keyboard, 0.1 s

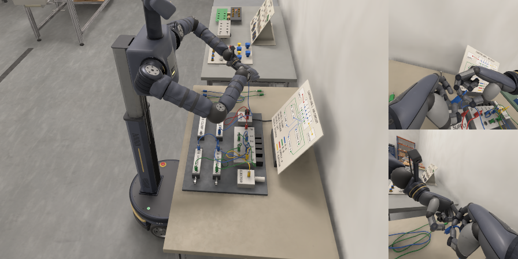R 255 1036 1582, -6 89 45, 72 -27 63, 0, tips 18 37 106, 19 56 108, 6 45 64, -10 42 57, -21 41 52. L 255 1048 1588, -7 41 -91, -100 -3 7, 12, tips 17 -27 107, 18 -66 108, 6 -44 71, -10 -41 63, -22 -39 57. Base. Camera 1250, -3 66 75, 100 4 0

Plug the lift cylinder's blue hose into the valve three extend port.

L> d2 r7 w18 little 0 1 1
